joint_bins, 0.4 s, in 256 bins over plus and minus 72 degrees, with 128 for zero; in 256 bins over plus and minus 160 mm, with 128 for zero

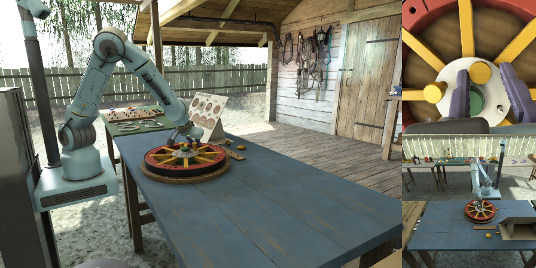R joints 57 31 42 124 18 16 -77, 516 -117 99, 44 28 -85, 49 -87 -3, 34. Torso joints 509. Base. Camera 99 -1087 413, 42 87 -25, 90 -44 -3

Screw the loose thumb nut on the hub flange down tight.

98 121 99 121 104 146 151 121 128 128 128 128
